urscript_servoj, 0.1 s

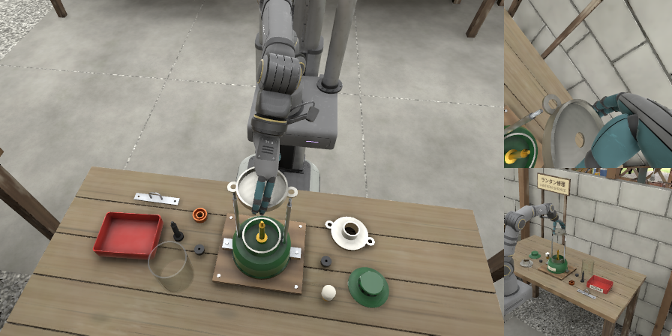R joints 42 11 49 89 -22 47 11, 548 0 323, 2 -13 -99, 100 1 1, 81, tips 14 -15 101, 17 94 102, 3 93 104. Torso joints 476. Base. Camera 907 44 868, -59 -11 -80, -15 99 -2
servoj([0.7267, 0.1861, 0.8579, 1.5575, -0.3914, 0.8289, 0.1889])
rq_move(0)
set_thumb([0.014, -0.015, 0.101])
set_index([0.017, 0.094, 0.102])
set_middle([0.003, 0.093, 0.104])
set_torso([0.476])
set_base([0.000, 0.000, 0.0000])

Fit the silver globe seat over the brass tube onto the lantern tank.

servoj([0.7277, 0.1850, 0.8513, 1.5871, -0.3967, 0.8006, 0.1954])
set_thumb([0.013, -0.006, 0.103])
set_index([0.016, 0.082, 0.105])
set_middle([0.004, 0.086, 0.105])
set_base([0.000, 0.000, -0.0002])
